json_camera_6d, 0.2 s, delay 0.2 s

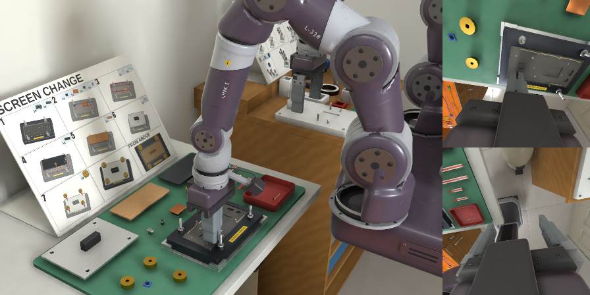R 212 -117 1307, -1 88 47, 54 -39 75, 94. L -19 169 1025, -1 88 47, 53 -40 75, 3. Base. Camera 682, 1 -88 -47
{"right": {"position": [0.212, -0.117, 1.307], "rotation": [-0.842, -0.256, 0.475, 0.540, -0.390, 0.746], "gripper": 0.094}, "left": {"position": [-0.019, 0.169, 1.025], "rotation": [-0.846, -0.255, 0.468, 0.533, -0.397, 0.747], "gripper": 0.003}, "base": [0.000, 0.000, 0.000]}

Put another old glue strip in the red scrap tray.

{"right": {"position": [0.211, -0.117, 1.307], "rotation": [-0.842, -0.255, 0.476, 0.540, -0.391, 0.745], "gripper": 0.094}, "left": {"position": [-0.015, 0.140, 1.019], "rotation": [-0.846, -0.256, 0.467, 0.533, -0.387, 0.753], "gripper": 0.005}, "base": [0.000, 0.000, 0.001]}
